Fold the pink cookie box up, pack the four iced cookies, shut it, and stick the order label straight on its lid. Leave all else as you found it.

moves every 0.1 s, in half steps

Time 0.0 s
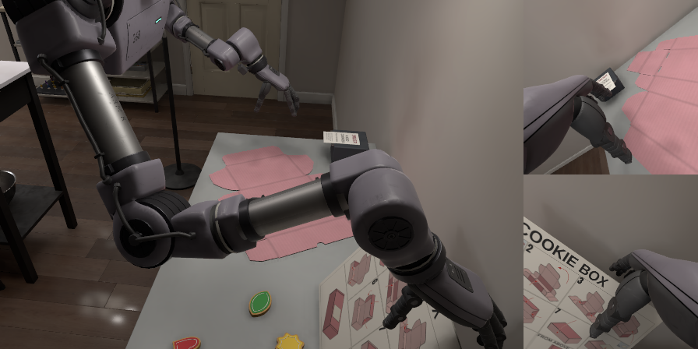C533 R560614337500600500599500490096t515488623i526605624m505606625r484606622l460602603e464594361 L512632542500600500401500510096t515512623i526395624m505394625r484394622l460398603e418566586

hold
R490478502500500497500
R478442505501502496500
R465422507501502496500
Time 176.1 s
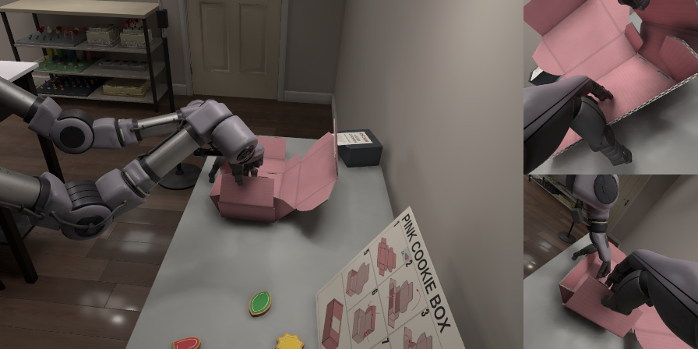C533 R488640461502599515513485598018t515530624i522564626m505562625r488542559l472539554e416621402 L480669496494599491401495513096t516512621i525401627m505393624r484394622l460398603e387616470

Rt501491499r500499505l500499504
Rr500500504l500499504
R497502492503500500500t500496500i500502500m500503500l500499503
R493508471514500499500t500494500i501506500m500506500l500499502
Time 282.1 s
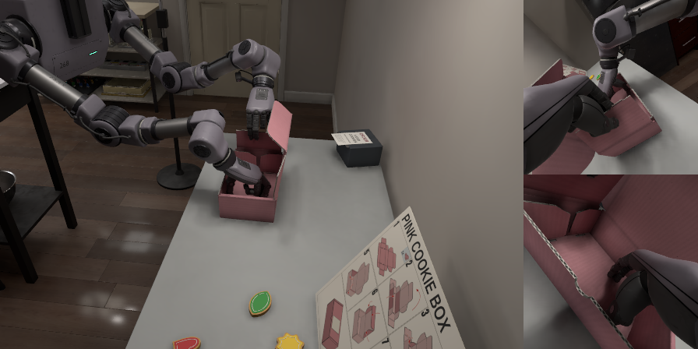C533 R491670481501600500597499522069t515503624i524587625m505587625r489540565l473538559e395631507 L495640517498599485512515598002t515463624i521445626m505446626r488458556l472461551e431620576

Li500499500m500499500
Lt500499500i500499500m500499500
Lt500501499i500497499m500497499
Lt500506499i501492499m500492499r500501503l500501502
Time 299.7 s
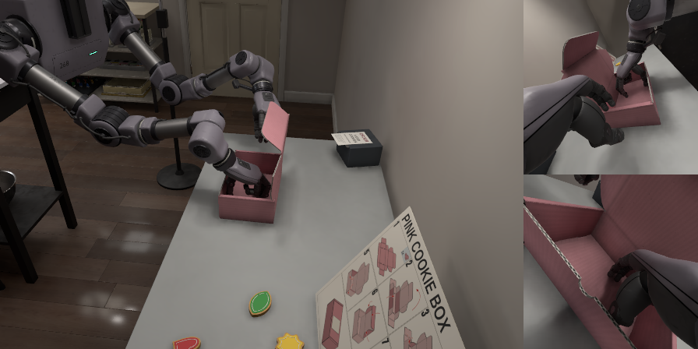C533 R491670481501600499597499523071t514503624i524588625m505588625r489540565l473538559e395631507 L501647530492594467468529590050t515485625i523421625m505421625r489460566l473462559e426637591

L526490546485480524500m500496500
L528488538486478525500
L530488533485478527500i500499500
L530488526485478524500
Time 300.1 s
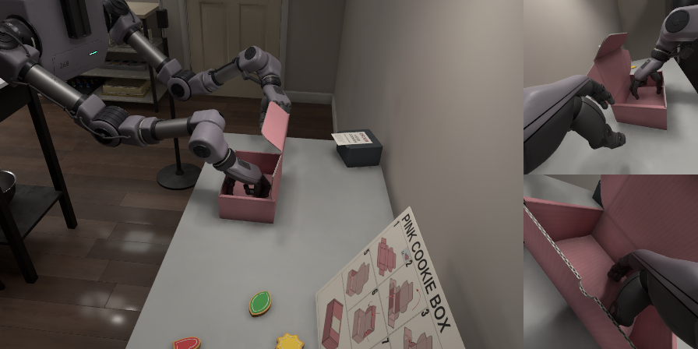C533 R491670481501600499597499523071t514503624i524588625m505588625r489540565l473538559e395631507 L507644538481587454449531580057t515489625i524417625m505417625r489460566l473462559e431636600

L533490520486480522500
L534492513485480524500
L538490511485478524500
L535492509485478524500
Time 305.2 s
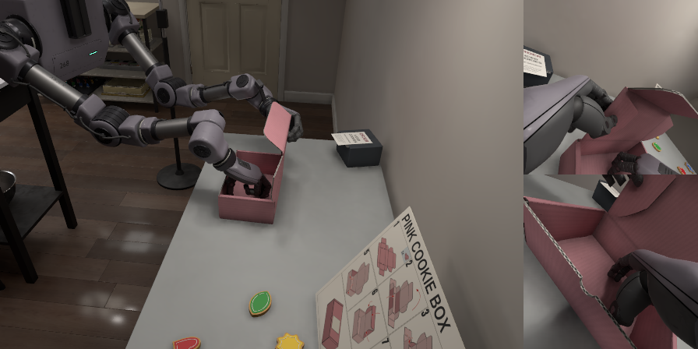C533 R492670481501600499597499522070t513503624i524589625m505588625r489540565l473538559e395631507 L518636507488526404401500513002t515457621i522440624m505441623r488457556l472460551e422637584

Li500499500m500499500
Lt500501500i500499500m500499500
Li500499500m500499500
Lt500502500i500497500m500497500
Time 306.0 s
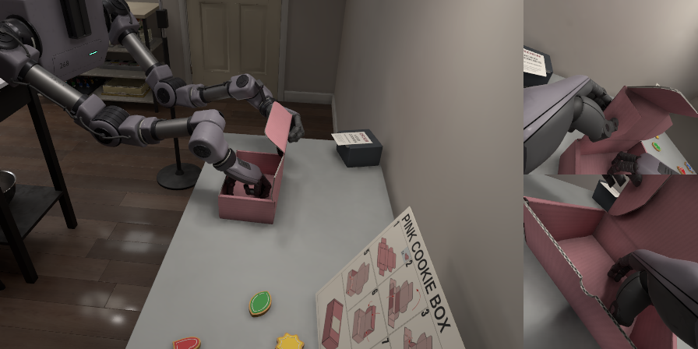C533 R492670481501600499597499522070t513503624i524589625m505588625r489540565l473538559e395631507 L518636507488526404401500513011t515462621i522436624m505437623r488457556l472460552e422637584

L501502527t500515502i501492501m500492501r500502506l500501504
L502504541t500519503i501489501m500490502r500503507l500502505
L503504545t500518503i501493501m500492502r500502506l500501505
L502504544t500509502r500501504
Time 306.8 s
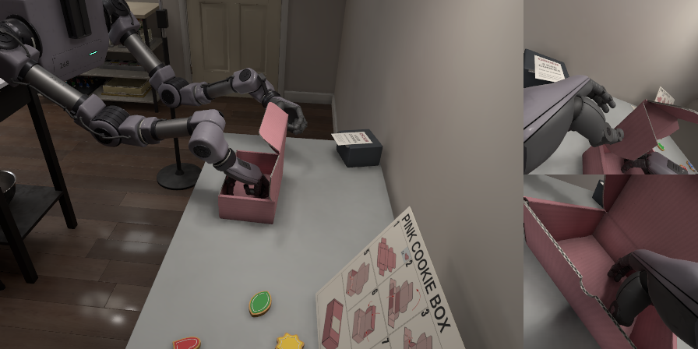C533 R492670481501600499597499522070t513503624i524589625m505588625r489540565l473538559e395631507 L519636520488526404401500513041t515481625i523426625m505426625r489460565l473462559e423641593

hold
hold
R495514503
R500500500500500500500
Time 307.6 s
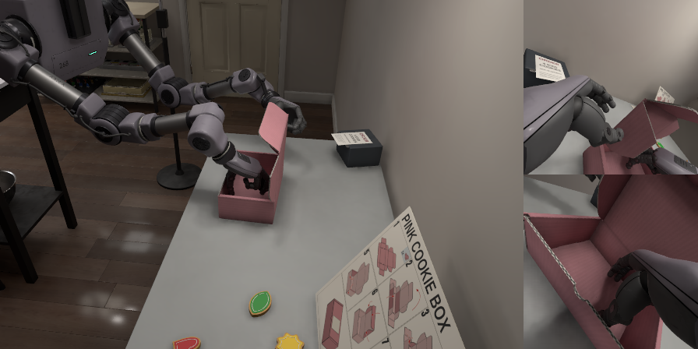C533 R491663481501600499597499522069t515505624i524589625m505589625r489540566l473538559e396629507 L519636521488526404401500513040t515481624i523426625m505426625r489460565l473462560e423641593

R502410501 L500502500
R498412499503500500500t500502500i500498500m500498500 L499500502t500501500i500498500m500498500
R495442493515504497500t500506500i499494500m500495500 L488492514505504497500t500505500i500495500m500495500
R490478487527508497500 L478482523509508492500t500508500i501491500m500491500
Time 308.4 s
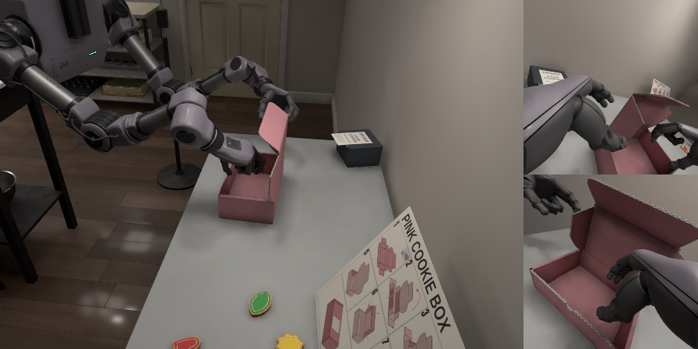C533 R488646478508596528599489512055t515513624i524583625m505583625r489540565l473538559e394629497 L511631528484537408402507520068t515495625i524412625m505412625r489460565l473462560e420645598

R486496485535508493500t500497500i500501500m500501500r500500501l500500501 L464482533513508490500
R485496484535508493500i500501500m500501500 L464482533513508490500
R483496486535508496500t500497500m500501500 L463482531513508490500
R483494486535508496500 L461484533515508489500
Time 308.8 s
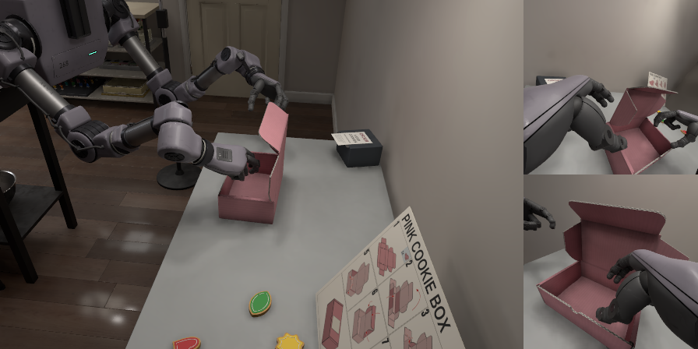C533 R485644476515583554598482500058t515511624i524583625m505584625r489540566l473538560e388632488 L502627537483549415404513527070t515496624i524411625m505411625r489460565l473462560e418648602

R483496486535508496500 L459486533515508489500
R485496487534508495500 L459488533513508490500
R483496486534510495500 L457488535515506492500
R485494487534510495500 L457488535515506492500
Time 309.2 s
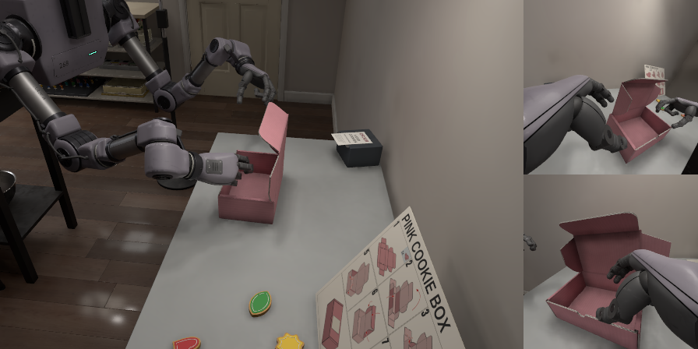C533 R482642473521566572597480489058t515511624i524583625m505584625r489540566l473538560e381636481 L492624544483559421407516532070t515496624i524411625m505411625r489460565l473462560e415651606

R485496487534508495500 L459490533515506492500
R485496490531508495500 L461492530513504490500
R490498494521506497500 L477494517
L492498506503502500500
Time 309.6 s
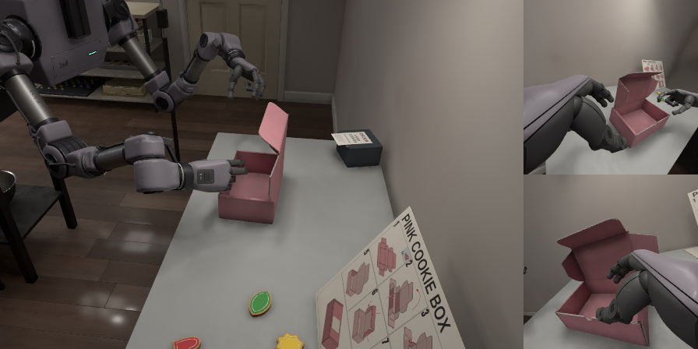C533 R479641472527552581596481481058t515511624i524583625m505584625r489540566l473538560e375639478 L486623550485566426408519536070t515496624i524411625m505411625r489460565l473462560e413653609

R503500500
hold
hold
hold
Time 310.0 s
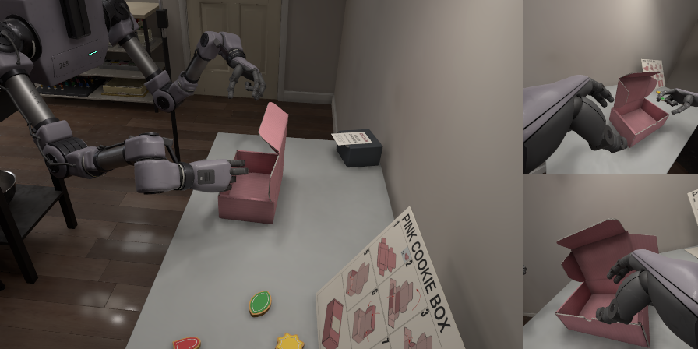C533 R479641472527551582596481481058t515511624i524583625m505584625r489540566l473538560e375639477 L486623550484566427409518536070t515496624i524411625m505411625r489460565l473462560e414652609

L501500498
L503498497
L503498497
hold
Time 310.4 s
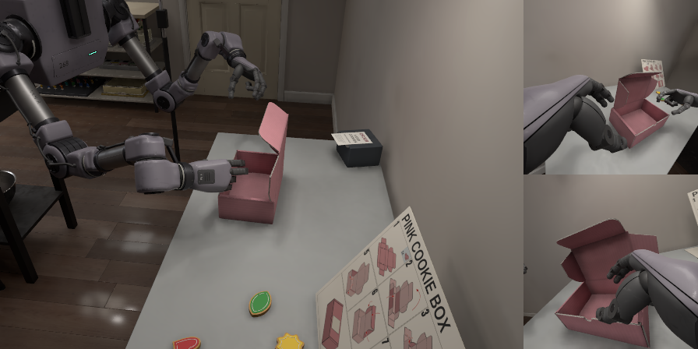C533 R479641472527551582596481481058t515511624i524583625m505584625r489540566l473538560e375639478 L487623549484566427409518536070t515496624i524411625m505411625r489460565l473462560e414652609

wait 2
B501497501
B502490505
B504480509
B506471513
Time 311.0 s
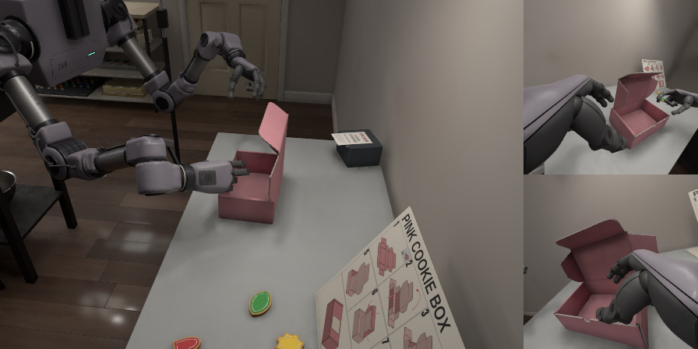C533 R480641470526551582596481482058t515511624i524583625m505584625r489540566l473538560e375639474 L486622548485566427408518535070t515496624i524411625m505411625r489460565l473462560e413652606

B509462517
B511454520
B512447523
B513442526
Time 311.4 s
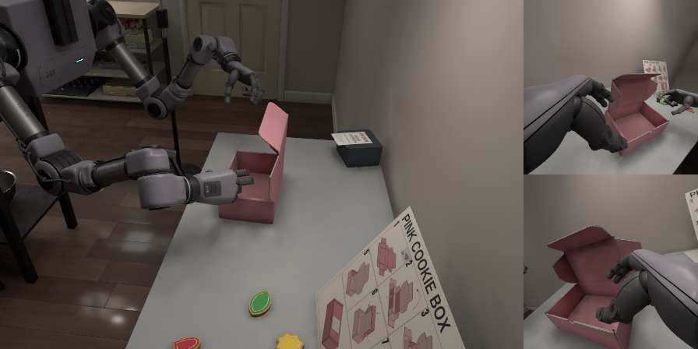C533 R483641459521551583597481488058t515511624i524583625m505584625r489540566l473538560e378639457 L484622536489566426406518530070t515496624i524411625m505411625r489460565l473462560e408652591

B515438528
B516436529
B516435529
B516434530
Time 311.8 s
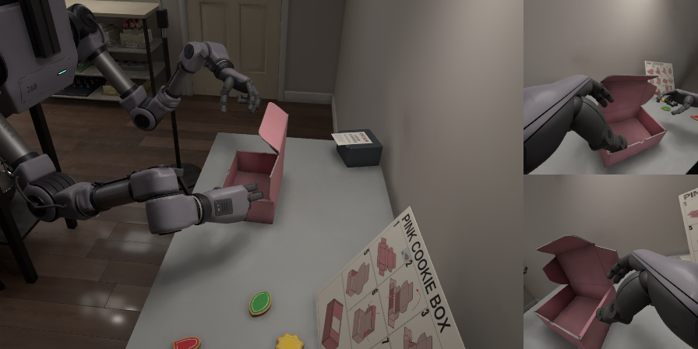C533 R489641444513551585598481496058t515511624i524583625m505584625r489540566l473538560e384639432 L483622521496566425404518521070t515496624i524411625m505411625r489460565l473462560e402652568

B515437528
B514439528
B513444526
B512448523
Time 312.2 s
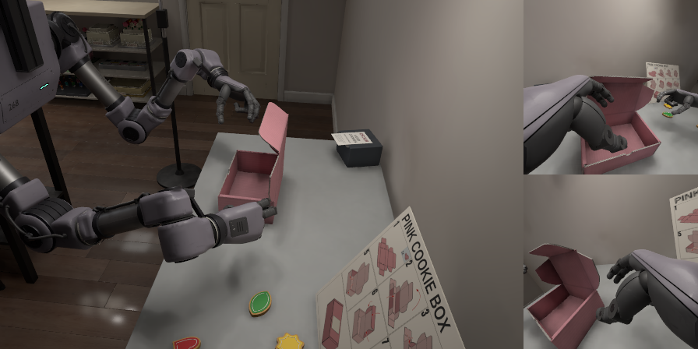C533 R494641431507551586598481504058t515511624i524583625m505584625r489540566l473538560e392639409 L483623507502566425403518514070t515496624i524411625m505411625r489460565l473462560e398652546

B510455519
B509463516
B506473513
B504482509
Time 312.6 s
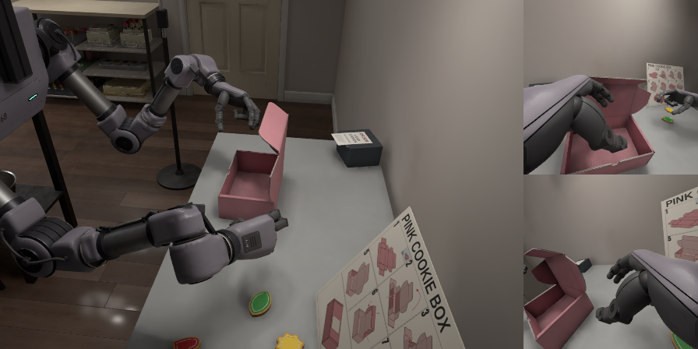C533 R500641420502551586598481510058t515511624i524583625m505584625r489540566l473538560e398639395 L484623496506566425402518508070t515496624i524411625m505411625r489460565l473462560e397652532

B502492504
hold
hold
hold
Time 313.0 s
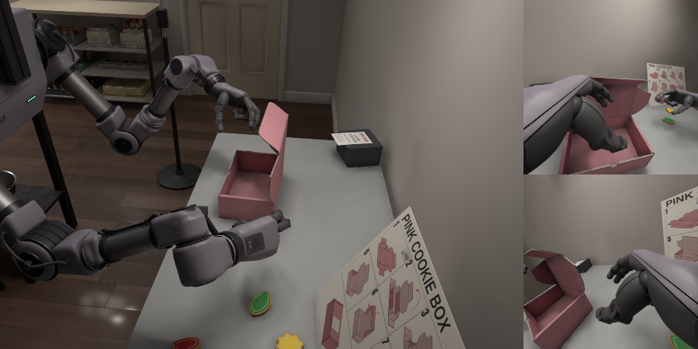C533 R500641420501551586598481510058t515511624i524583625m505584625r489540566l473538560e399639393 L484623495507566425402518507070t515496624i524411625m505411625r489460565l473462560e397652531

hold
hold
hold
R512500510509502502500 L504512498513506498500
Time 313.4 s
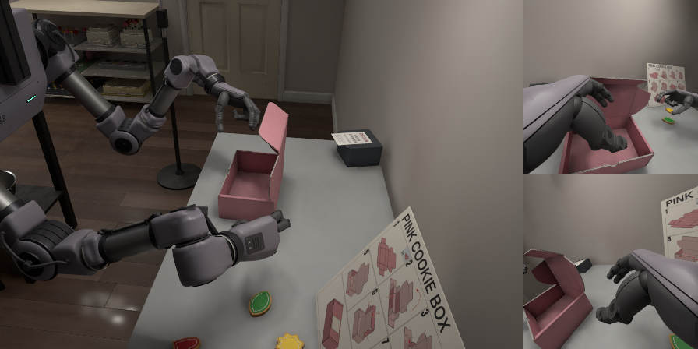C533 R500641420501551586598481510058t515511624i524583625m505584625r489540566l473538560e398639393 L484623495507566425402518507070t515496624i524411625m505411625r489460565l473462560e397652531

R527498521516504506500 L510522495525512495500
R535496524520506507500 L515526495529514493500
R535496524520508507500 L515528497532514493500
R530500526519508506500 L513530498532514493500
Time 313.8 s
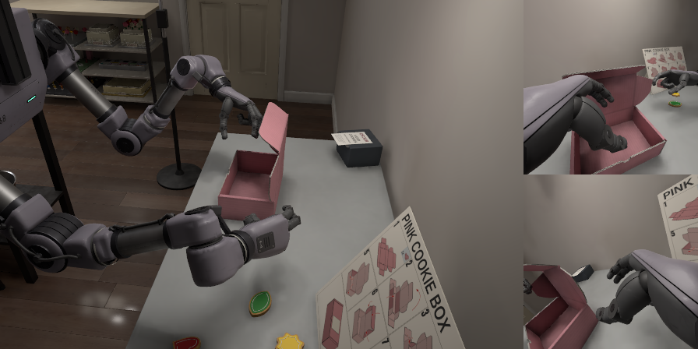C533 R507640425502539592599485504058t515511624i524583625m505584625r489540566l473538560e402636397 L486629495503580440404519521070t515496624i524411625m505411625r489460565l473462560e401649525

R532498527520506504500 L511532496529516493500
R532498527522506505500 L511532496529516493500
R532496527520508507500 L513530498529516493500
R529498528519508508500 L512530495530516496500
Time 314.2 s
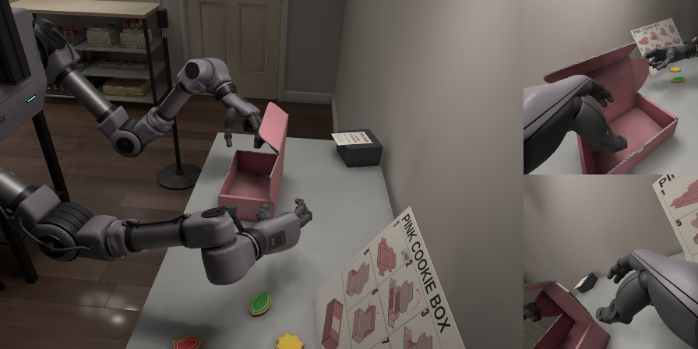C533 R514639431506524597599489497058t515511624i524583625m505584625r489540566l473538560e407633401 L489636495501591459409517537070t515496624i524411625m505411625r489460565l473462560e403647519

R526498528519506506500 L512530495530516496500
R526498528519506506500 L512530495530518496500
R523498528518508507500 L511528496528518495500
R521498528518508507500 L513528498528518495500
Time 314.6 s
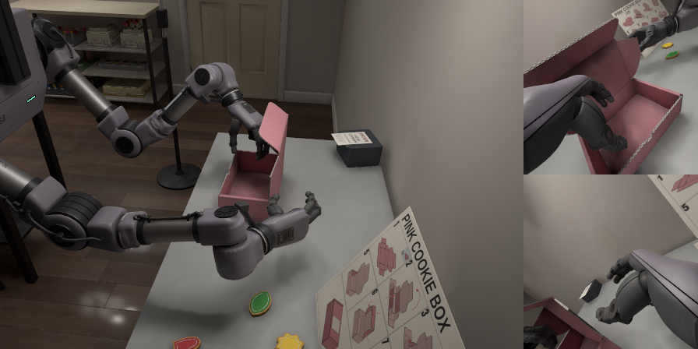C533 R520638437510510599599495491058t515511624i524583625m505584625r489540566l473538560e410629405 L492643495500598480415510551070t515496624i524411625m505411625r489460565l473462560e406643512

R516500527516506506500 L511528496527516497500
R513498525513506503500 L510524498524514497500
R510498516509506502500 L507518498518510497500
R503500508 L503510500511504499500
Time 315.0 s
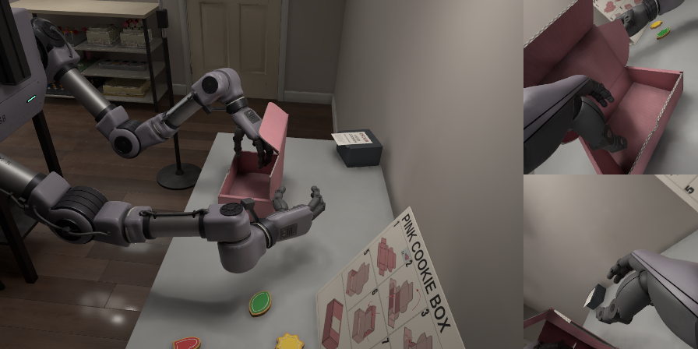C533 R523637442514501599599499486058t515511624i524583625m505584625r489540566l473538560e411629408 L494648495501600498421502561070t515496624i524411625m505411625r489460565l473462560e407641507

R500500503502500501500
L501500498
hold
L500504500
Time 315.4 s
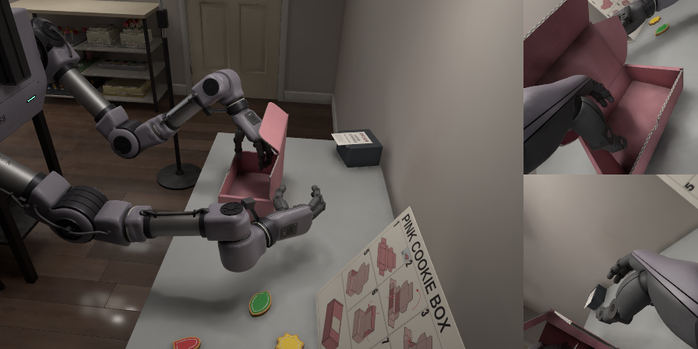C533 R523637443514500599599500486058t515511624i524583625m505584625r489540566l473538560e411629408 L494649495501600500421501561070t515496624i524411625m505411625r489460565l473462560e407640507

L500526500500502500500
L500550500
L499562502
L499562502
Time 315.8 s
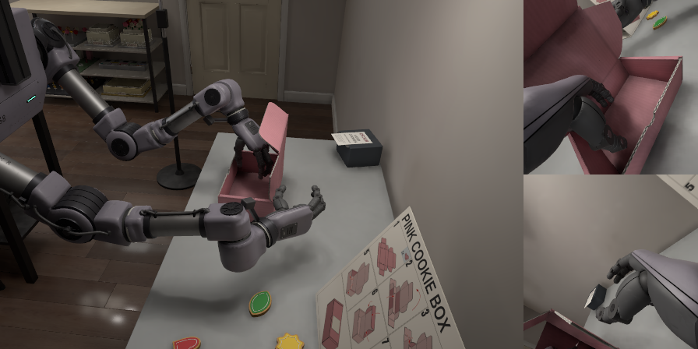C533 R523637443514500599599500486058t515511624i524583625m505584625r489540566l473538560e411629408 L494656495500600500422501562070t515496624i524411625m505411625r489460565l473462560e404643508

L500562500
L500560500
L496552502
L492538503
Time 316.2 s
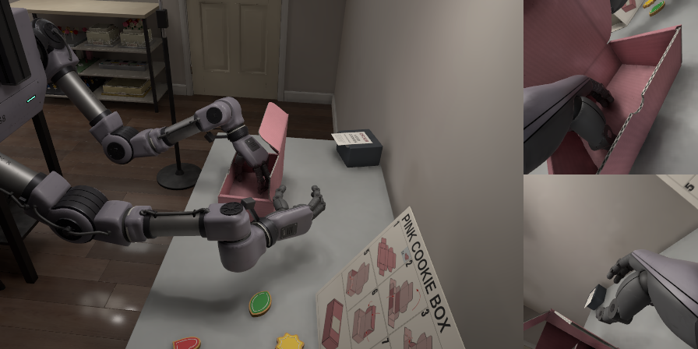C533 R523637443514500599599500486058t515511624i524583625m505584625r489540566l473538560e411629408 L494670495501600499422501562070t515496624i524411625m505411625r489460566l473462560e400647509

L492526503
hold
hold
Lt499498500
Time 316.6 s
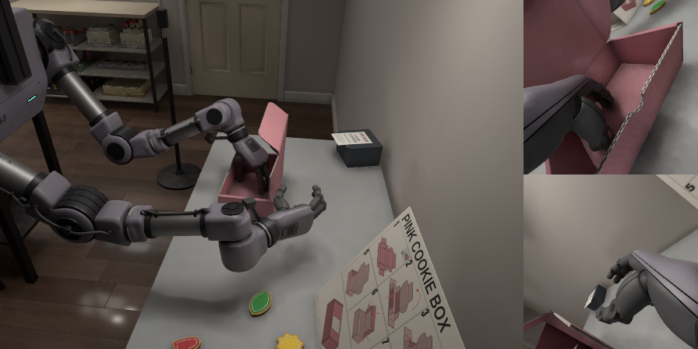C533 R523637443514500599599500486058t515511624i524583625m505584625r489540566l473538560e411629408 L494670495501600500421501562071t516497624i524411625m505411625r489460566l473462560e400647509

R494502500 Lm500499501
R479502506
R462502510500502500500 Lt498498501
R454504511
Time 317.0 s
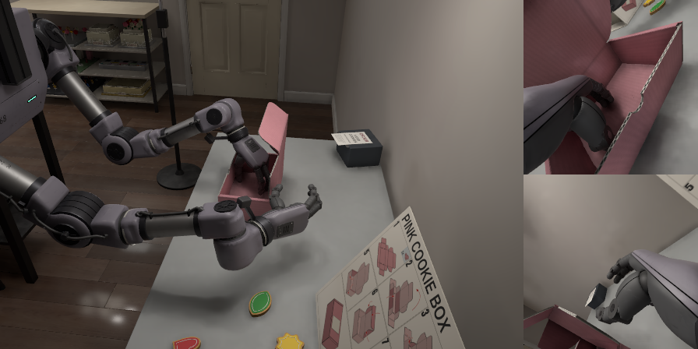C533 R520637444515500599599500485058t515511624i524583625m505584625r489540566l473538560e406635410 L494670495501600500421501562071t516497624i524411625m505411625r489460566l473462560e400647509

R455502509
R457504513 Lt498498500m500499501
R459508517 Lt498498500
R462510526
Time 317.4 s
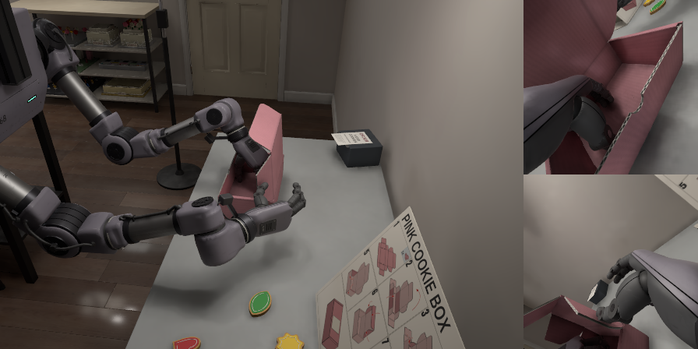C533 R511637446515500599599500485057t515512624i524583625m505584625r489540566l473538560e398644413 L494670495501600500421501562071t516496624i524411625m505411625r489460566l473462560e400647508

R470508532t500501500i500498500m500498500
R482502537i500499500m500499500 Lt498497500
R493498542t500506500i500496500m500497500r500500499l500500499
R506494542t501516498i499492500m500492499r500500497l500500497 Lm500498501
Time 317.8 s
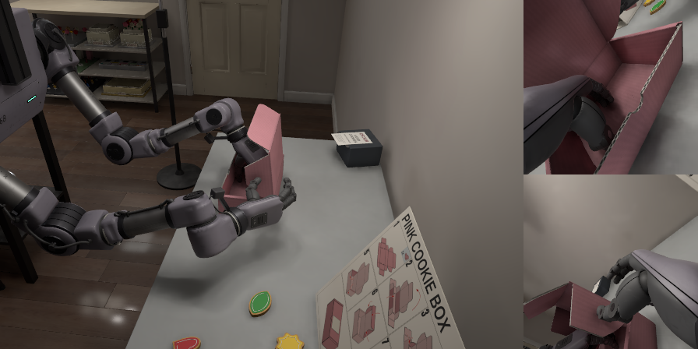C533 R507638453515500599599500485052t516515624i524582625m505582625r489540566l473538560e394647418 L494670495501600500421501562071t515496624i524411625m505411625r489460566l473462560e400647508

R515494541t501519497i499490499m500491498
R516496540t501525494i499486498m500487497r500500497l500500497
R513496540t501525492i499485497m500486497r500500497l500500498
R506500526t501520493i499488497m500488497r500500497l500500498 Lt497497501
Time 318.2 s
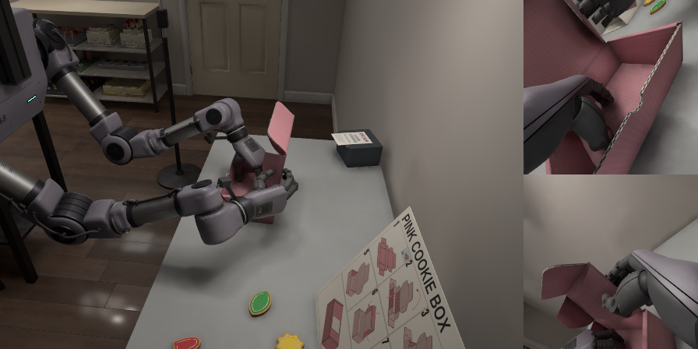C533 R510637461515500599599500485015t516538620i522568624m505568622r489540562l473538556e397644424 L494670495501600500421501562070t515496624i524411625m505410625r489460566l473462560e400647508

Rt501512496i499491498m500492499r500500497l500500498
Rt501506499m500496500r500501497l500500498
Rt501506499i499493499l500501498
Rt502512495i499492498m500495499r500501498l500501498
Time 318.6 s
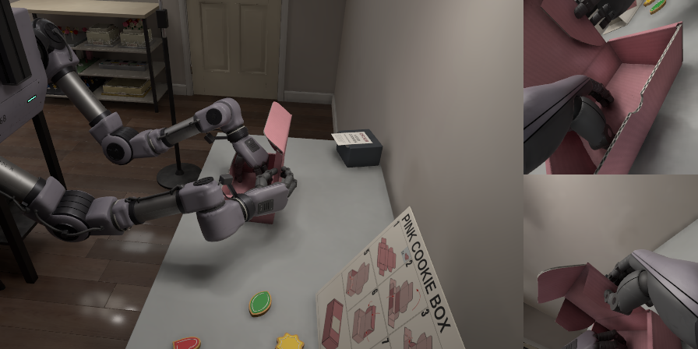C533 R511636462515500599599500485004t516543620i522562623m505561622r488541558l473538554e397644425 L494670495501600500421500561070t515496625i524411625m505411625r489460566l473462560e400647508

Rt502513494r500501498l500501498 Lt497497500
Rt502516493i499490497m500492498l500501498 Lm500499502
Ri499490498r500501499
Rr500501499l500501499
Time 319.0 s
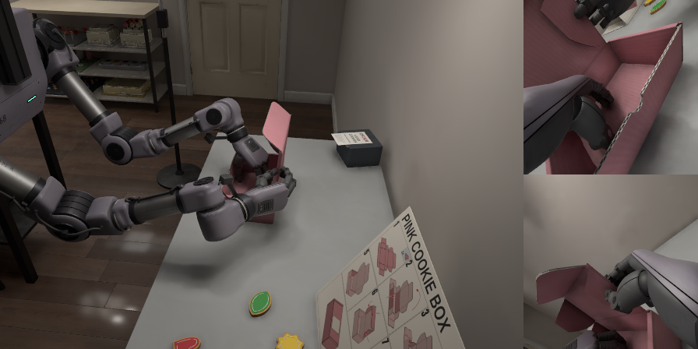C533 R511636462515500599599500485000t516544620i522560623m505559622r488542556l472540551e397644425 L494670495501600500421501561070t515496625i524411625m505411626r489460566l473462560e400647508

Rt503517492i499489497m500492497
R497502503500500503500t503518492m500492497 Lm500498501
R507502501503500515500m500492497
R516504500505500528500
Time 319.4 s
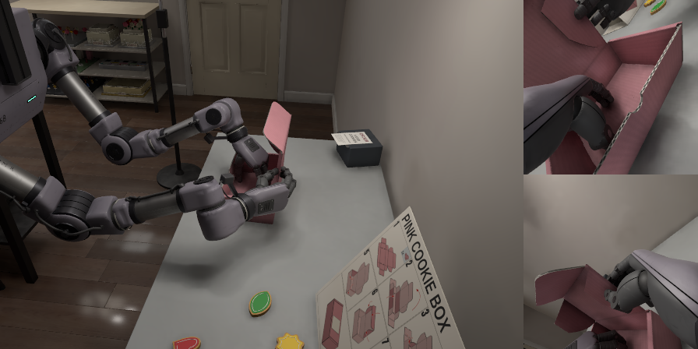C533 R512636462515500599599505485000t516544620i522559624m505558622r488543556l472540551e398643425 L494670495501600500421501561070t515496625i524411625m505411626r489460566l473462560e400647508

R518506500505500534500t503520491i499488496m500491496
R518506500505500534500
R518508500505498534500
R518510500506498536500 Lm500498500
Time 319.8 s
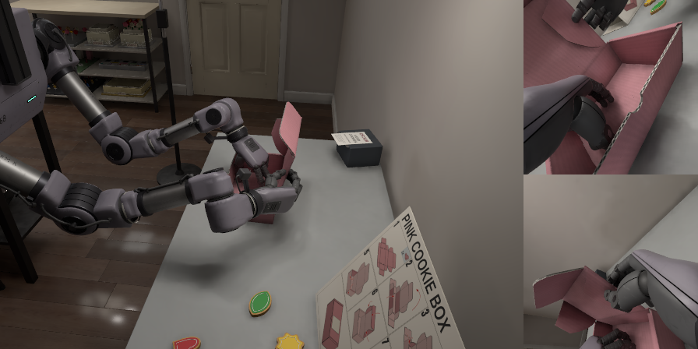C533 R516637461515500599595529486000t515543621i521558624m505558623r488543556l472540551e403638425 L494670495501600500421501561070t515496625i524411625m505411626r489460566l473462560e400647508

R518512500506500536500
R517514502505500534500
R509512502503500521500t504521489i499490496m500490496 Lt497496500
R499508504499500507500
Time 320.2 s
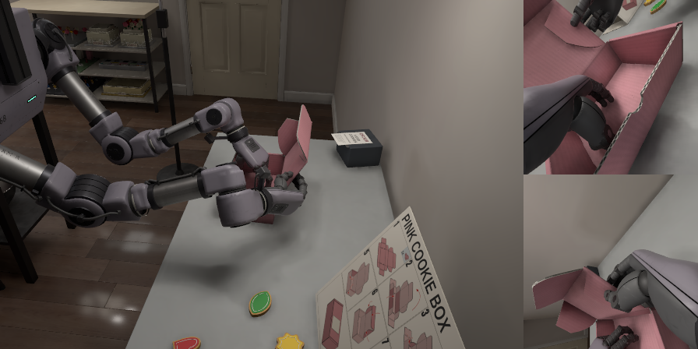C533 R520638461515499599587548488000t515543621i521558624m505558623r488543556l472540551e408633424 L494670495501600500421500561070t515496625i524411625m505411625r489460566l473462560e400647508

R489502507497500492500
R481500507495500478500
R478500507495500472500
R478500507496500470500
